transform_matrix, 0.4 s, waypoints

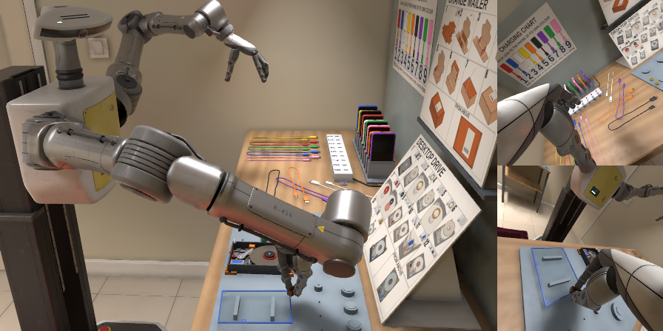R 612 -347 74, -2 2 -100, -67 74 3, 0, tips 17 39 135, 18 62 136, 7 47 72, -11 44 64. L 451 419 336, 0 0 -100, -100 0 0, 104, tips 9 10 133, 25 -112 135, 6 -113 135, -11 -113 131. Base. Camera 604 -1133 662, -9 92 -38, 100 9 -2
right matrix: -0.743 -0.669 -0.018 0.612 -0.669 0.743 0.023 -0.347 -0.002 0.029 -1.000 0.074; gripper: 0.000; thumb: 0.017 0.039 0.135; index: 0.018 0.062 0.136; middle: 0.007 0.047 0.072; ring: -0.011 0.044 0.064
left matrix: 0.000 -1.000 0.003 0.451 -1.000 0.000 -0.002 0.419 0.002 -0.003 -1.000 0.336; gripper: 0.104; thumb: 0.009 0.010 0.133; index: 0.025 -0.112 0.135; middle: 0.006 -0.113 0.135; ring: -0.011 -0.113 0.131
base: 0.000 0.000 0.000

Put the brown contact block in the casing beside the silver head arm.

right matrix: -0.454 -0.890 -0.029 0.550 -0.891 0.454 0.015 -0.258 0.000 0.033 -0.999 0.082; thumb: 0.018 0.052 0.130; index: 0.020 0.048 0.131; middle: 0.007 0.047 0.069; ring: -0.011 0.045 0.061
left matrix: 0.001 -1.000 0.004 0.451 -1.000 -0.001 -0.001 0.419 0.001 -0.004 -1.000 0.335
